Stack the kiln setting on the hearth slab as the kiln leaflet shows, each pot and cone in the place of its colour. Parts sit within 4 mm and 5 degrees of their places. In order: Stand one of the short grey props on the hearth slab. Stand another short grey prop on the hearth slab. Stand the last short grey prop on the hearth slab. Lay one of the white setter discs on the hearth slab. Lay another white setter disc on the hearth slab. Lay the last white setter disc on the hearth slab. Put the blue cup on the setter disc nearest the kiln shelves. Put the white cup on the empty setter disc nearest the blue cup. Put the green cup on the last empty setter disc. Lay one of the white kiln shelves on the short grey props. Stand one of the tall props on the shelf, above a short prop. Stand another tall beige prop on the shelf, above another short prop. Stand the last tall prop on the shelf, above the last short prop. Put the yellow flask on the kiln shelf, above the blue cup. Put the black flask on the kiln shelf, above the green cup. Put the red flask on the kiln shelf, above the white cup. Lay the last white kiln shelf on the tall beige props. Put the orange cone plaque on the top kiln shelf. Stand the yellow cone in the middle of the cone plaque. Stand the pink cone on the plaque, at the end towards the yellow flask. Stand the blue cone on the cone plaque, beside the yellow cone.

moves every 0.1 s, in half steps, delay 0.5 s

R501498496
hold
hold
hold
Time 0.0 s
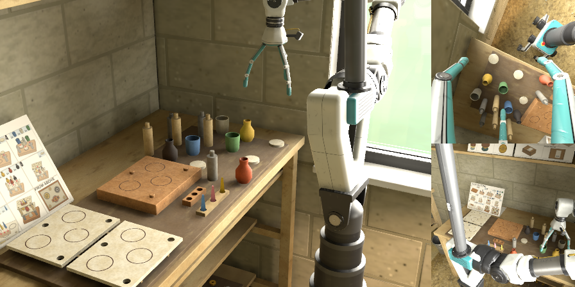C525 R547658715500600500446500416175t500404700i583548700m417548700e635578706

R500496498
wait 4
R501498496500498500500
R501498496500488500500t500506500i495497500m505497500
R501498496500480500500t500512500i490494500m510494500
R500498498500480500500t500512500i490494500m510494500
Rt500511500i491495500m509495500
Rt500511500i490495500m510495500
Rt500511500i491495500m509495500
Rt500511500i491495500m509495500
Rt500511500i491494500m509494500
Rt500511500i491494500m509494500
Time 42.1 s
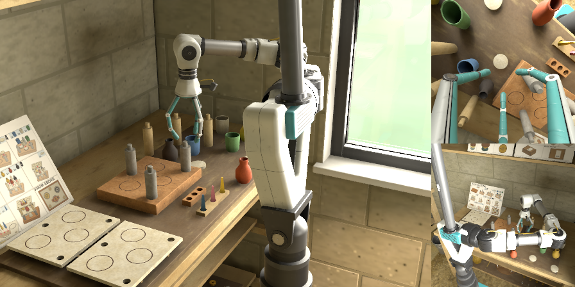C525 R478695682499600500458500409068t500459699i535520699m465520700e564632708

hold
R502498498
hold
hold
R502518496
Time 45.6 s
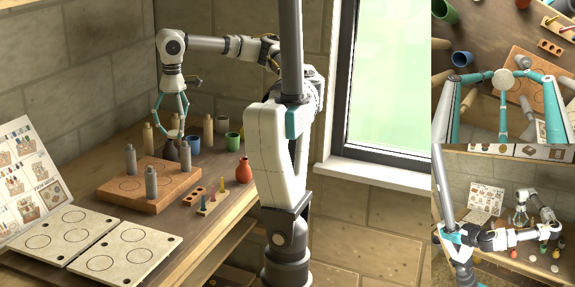C525 R459685673501600500444500417050t500469699i527516699m473516700e537627706

hold
R500514496
hold
hold
hold
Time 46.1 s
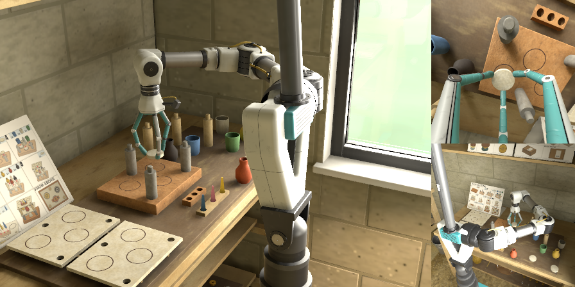C525 R447702666501600500436501423050t500469699i527516699m473516700e527634703

hold
hold
R502506498500500502500
R504516498500500504500
R504522498
R504520498
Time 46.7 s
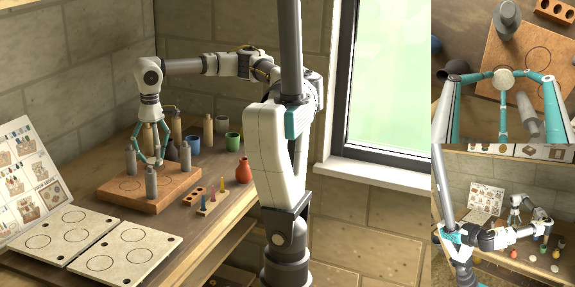C525 R447705666500600500436500423050t500469699i527516699m473516700e527635703

R502512498
hold
hold
hold
Rt500508499i490494498m511493497
Rt500503499i497498499m504498499
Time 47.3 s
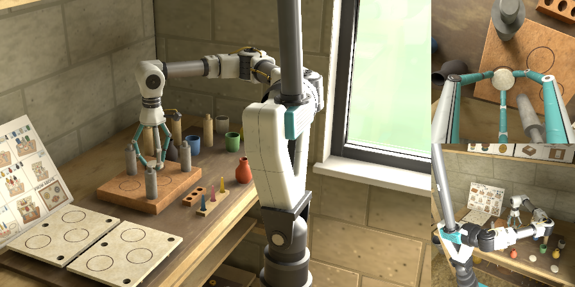C525 R447709666499600500436499423050t500469699i527515699m473516700e528637703

Rt500499500i501500500m499500500
Rt500499500i501501500m499501500
Rt500498500i501501500m498501500
Rt500498500i502501500m498501500
Rt500494500i505503500m495503500
Ri506503500
Ri506503500
Rm499500500
Rt500499501i501500501
Ri499500501
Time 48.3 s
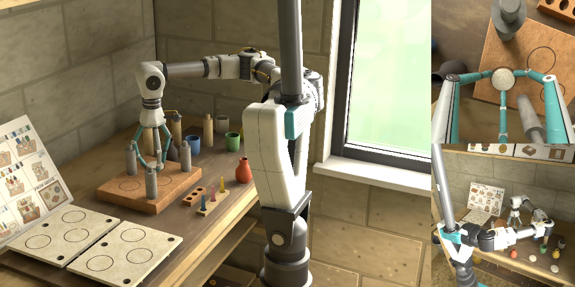C525 R447709666499600500436499423058t500465699i530517699m469518700e528637703

hold
Ri499500500
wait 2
R502478498t500499500i500501500m499501500
R504454500
R510420503500498500500
R523396509500496500500i501500500e525456509
R545388523500494500500
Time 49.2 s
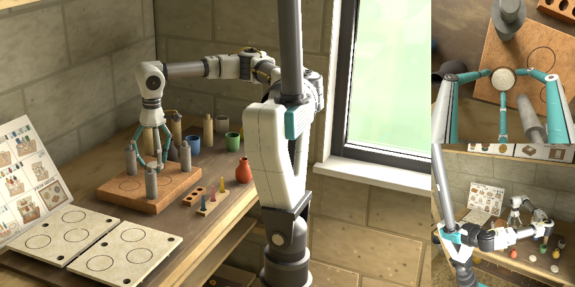C525 R447709666499600500436499423066t500460700i535520700m466520700e528637703

R569392536500494500500
R592414550500494500500
R608438560500492500500
R617464567500492498500
R621484568500492498500
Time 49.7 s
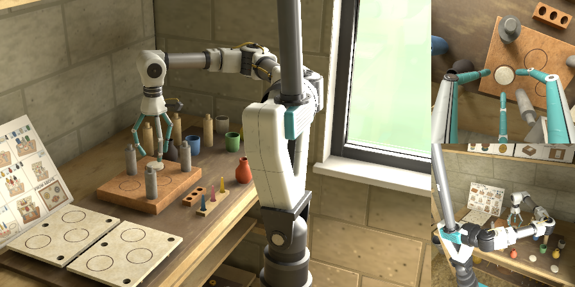C525 R450695667498600500437499422068t500460700i535520700m465520700e531631704

R623500570500492498500
R625512570500492498500
R625516570500492498500
R623520568502492498500
R623520568502492498500
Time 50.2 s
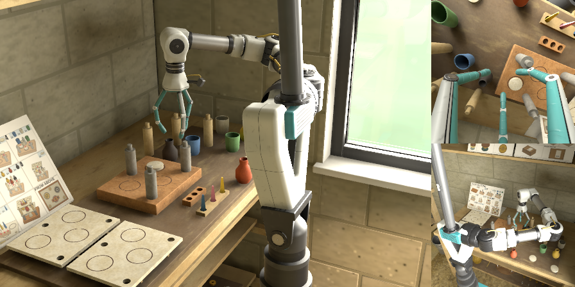C525 R470683680498600500441499419068t500460700i535520700m465520700e554627708

R623522568502492498500
R623520570500492498500
R623522570500492498500
R623522570500492500500e618500444
R623522568502492500500
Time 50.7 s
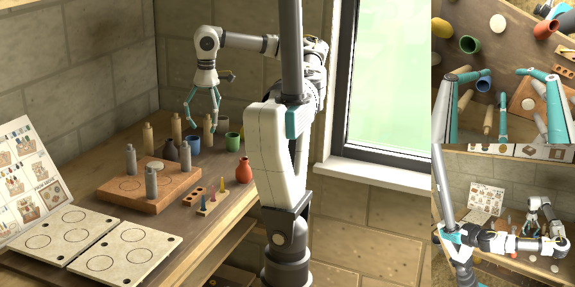C525 R494687694499600500446499416068t500460700i535520700m465520700e582629705

R623524568502492500500
R623528568502492500500
R621534568502492498500
R619540567502492498500e570498444
R612550563500492498500e560500449
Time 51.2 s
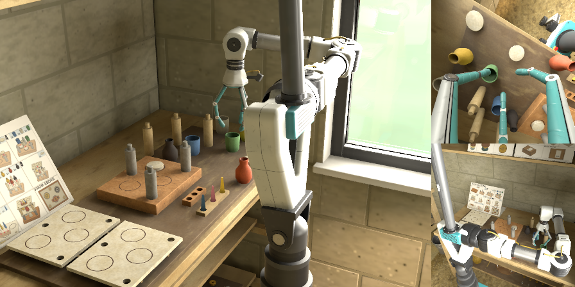C525 R518692708499600499451499413068t500460700i535520700m465520700e607628695

R599558557500492500500e545502458
R575562542e531502470
R549556524502496500500
R525538511
R510518503
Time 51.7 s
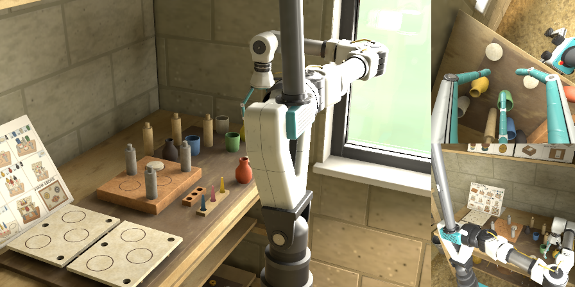C525 R542699722499600500456499410068t500460700i535520700m465520700e623628683

hold
hold
hold
hold
hold
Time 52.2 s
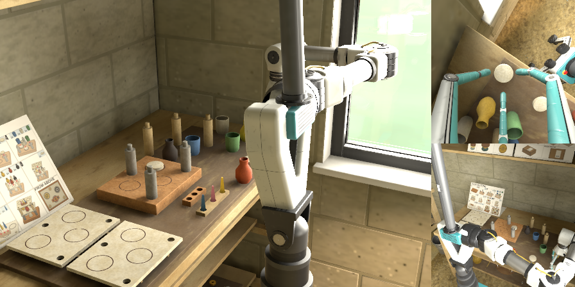C525 R552709728499600500458499409068t500460700i535520700m465520700e627628679

R501516494500500498500
R503536492
R503546492
R502542496t500503500i498498500m502498500
R502528496t500505500i496497500m504497500
R500516498t500505500i496497500m504497500
Rt500506500i495498500m504498500
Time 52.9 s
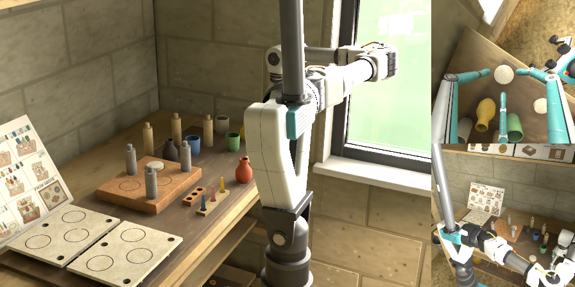C525 R552711728500600500458500409068t500460700i535520700m465520700e627628679

Rt500506500i495498500m505498500
Rt500506500i495498500m504498500
Rt500506500i495497500m504497500
Rt500500499i499500500m500499500
Rt500505498i494496498m506496498
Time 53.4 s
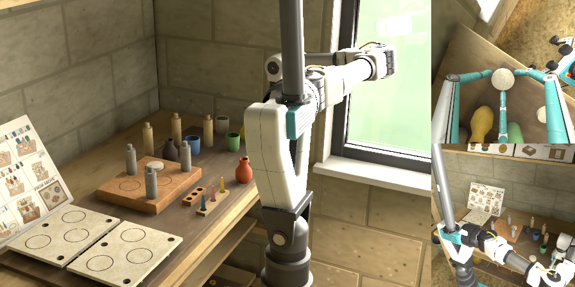C525 R552718728500600500458500409058t500466700i531517700m469518699e626628680

Rt500509497i489493497m511493497
Rt500513497i485491496m515491496
R497486494m514492497
R493468491
R477446476t500511498i485491496e498504502
R455428457e491506509
R430420438e478506521
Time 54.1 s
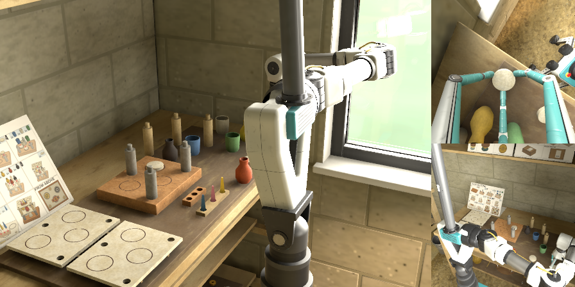C525 R552718728500600500458500409050t500470699i528517699m472516699e626628680

R415424423e469504530
R403430415e456500539
R401438409e443500547
R398446405e436504552
R396450405
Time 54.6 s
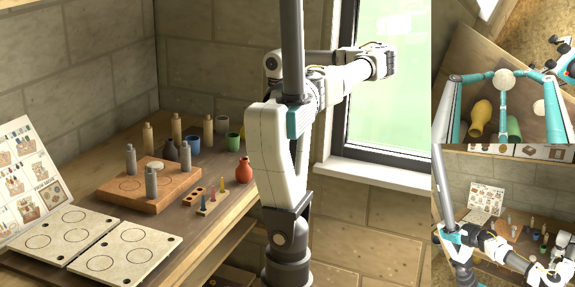C525 R548710724500600500458500409050t500471699i528517699m473516699e625628681

R394452406
R394454404
R394456404i485490496m515492496
R394456404
R396456403
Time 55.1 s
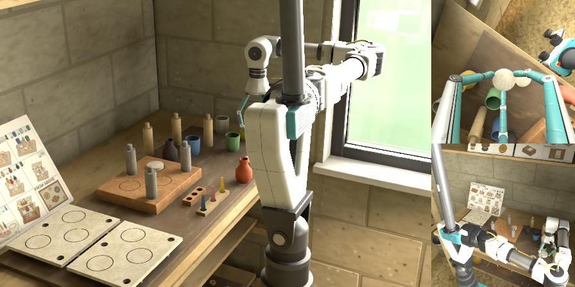C525 R529698708500600500458500409050t500471699i528517699m473516699e614628690

R394454404
R396456403
R394456404e354488529
R394456404e349486520
R394456404e350476509
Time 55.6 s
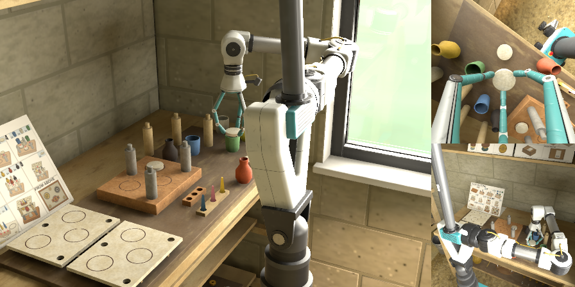C525 R508689689501600500458500409050t500471699i528517699m473516699e592628702

R394462404e349482500
R394472402e354482491
R394490402
R396512403
R403542411
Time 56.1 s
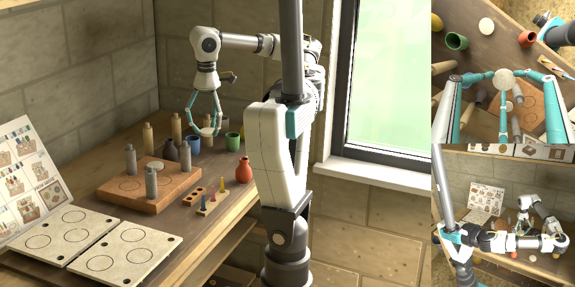C525 R487681671501600500458500409050t500471699i528516699m473516699e561626708

R417574423
R436600439
R457616457
R475612473
R488596485
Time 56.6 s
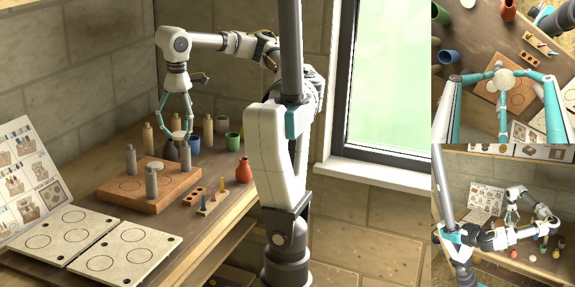C525 R466678652501600500458500409050t500471699i528516699m473516699e531624704

R495568493
R500538496e506514501
hold
hold
hold
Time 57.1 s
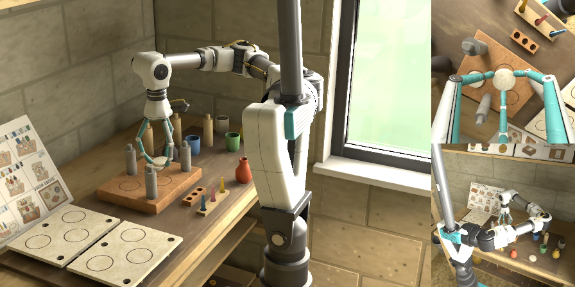C525 R455698643501600500458500409050t500471699i528516699m473516699e520633701

hold
hold
Rt500510498i485492496
hold
hold
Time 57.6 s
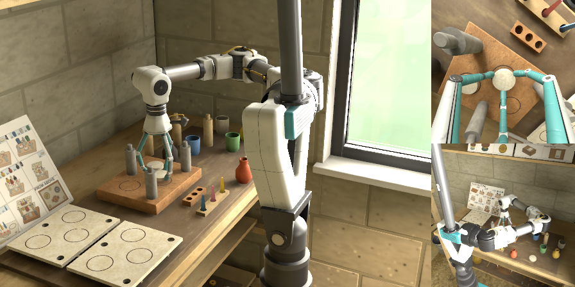C525 R454705642500600500458500409050t500471699i528517699m473516699e521635701

R502506498
R502514500
R502520500
R502518500
R502512498
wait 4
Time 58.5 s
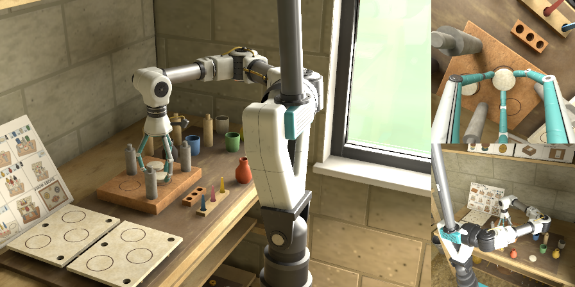C525 R454708643500600500458500409050t500471699i528517699m473516699e521636701

R500498498t500505499i492495498m507496498
Rt500501500i500500501m501500500
Rt500499500i501501500m499501500
Rt500498500i501501500m499501500
Rt500498500i502501500m498501500
Rt500497500i502501500m498501500
Rt500493500i506503500m494503500
Rt500493500i507504500
Ri507504500
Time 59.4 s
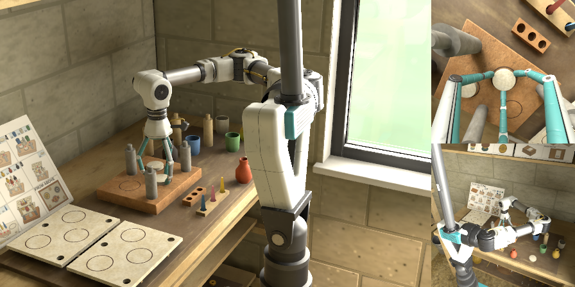C525 R454709643500600500458500409054t500469699i530518699m471518699e521636701

Ri502501500
hold
Ri499499500
hold
Ri499499500
hold
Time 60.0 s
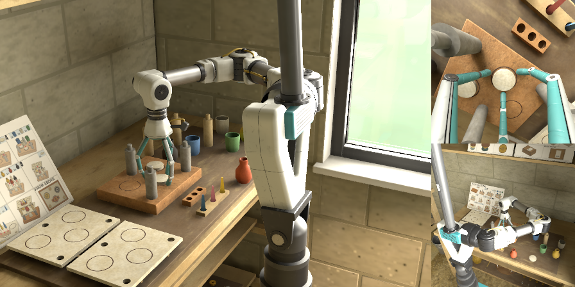C525 R454709643500600500458500409068t500461699i536521699m466520699e521636701

hold
R502476498t500499500m499500500
R502452498
R508416501
R515390506500498500500i499499500
R530374517500494500500
R548372529500492500500
R570388544500490500500
R587408556500490500500e604464528
R603436569502490500500
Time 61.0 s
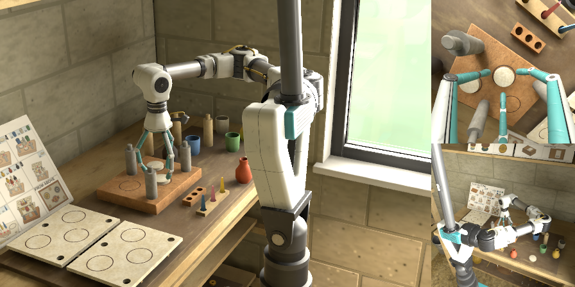C525 R455699643500600500459500409069t500460699i536521699m465520699e522632701

R614460575502490498500
R620484577502490498500
R620502579500490498500
R622512578500490498500
R620520579500490498500
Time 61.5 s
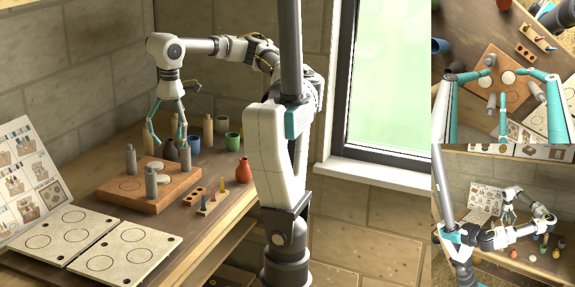C525 R468678652499600500464499407068t500460699i535520699m465520699e537624706

R620526579502490498500
R618532579502490500500
R618540577502490500500
R613548575502490500500
R609562570502490498500
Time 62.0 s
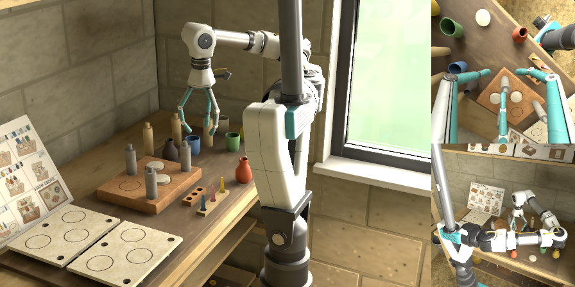C525 R492678668500600500471499404068t500460699i535520699m465520699e569626708

R600574565500490498500e629508433
R585590555500490498500e603504438
R567600542500492500500e577506449
R543596527502494500500e548500466
R524578515
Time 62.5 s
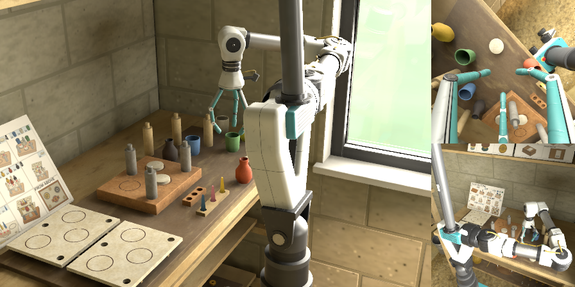C525 R514687684499600500477500403068t500460699i535520699m465520699e601628698

R511550505
hold
hold
R502500496
hold
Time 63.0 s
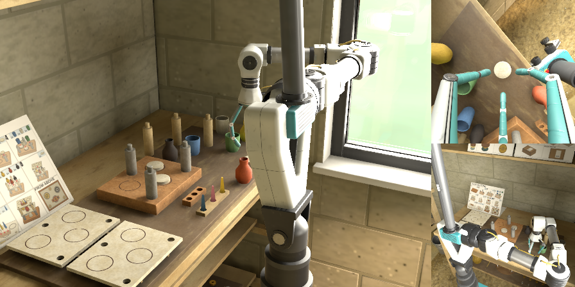C525 R527705693500600500483500402068t500460699i535520699m465520699e615628689

hold
hold
R502518496
R502538496
R502550496
R500546496t500502500i497499500m502499500
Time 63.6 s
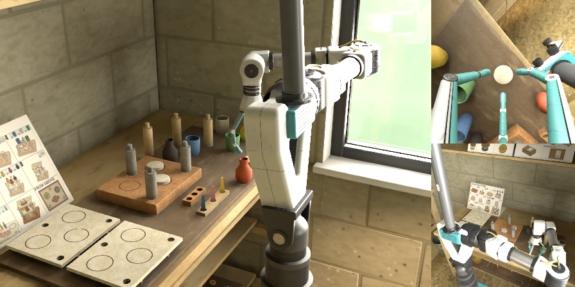C525 R527709693500600500483500402068t500460699i535520699m465520699e616628689

R500530496t500505500i496498500m504498500
R500516498i496498500
Rt500504500i496498500m504498500
R502500498t500504500i496498500m504498500
Rt500504500i496497500m504498500
Rt500504500i496497500m504498500
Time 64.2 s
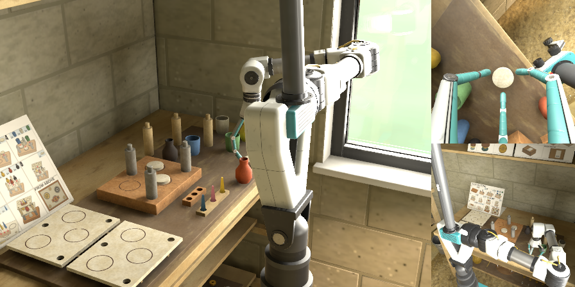C525 R527716693500600500483500401066t500461699i534519699m466520699e615628690

Rt500499500i496497500m504498500
Rt500502499i496498499
Rt500507498i491495497m508495498
Rt500512497i486492496m513492496
R500486496i486492496
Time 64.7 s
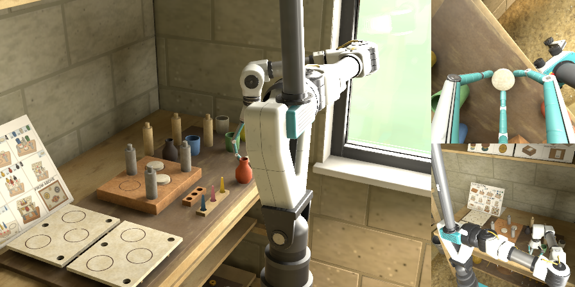C525 R528718693500600500483500402052t500468699i528516700m472517699e615628690

R500464496t500511498
R495432493500496500500
R487398489500488500500m513493497
R474378481500480500500e485508512
R459368473500474500500
R439372461500470500500
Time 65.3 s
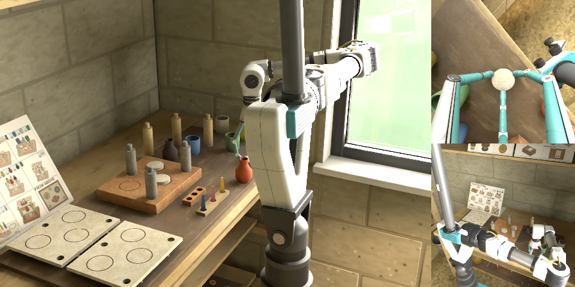C525 R527716693500600500483500402050t500469698i527516699m473516699e615628689

R422384449500468500500
R404404439500466500500
R393424432500466500500
R385442425500466498500
R378460422500466498500
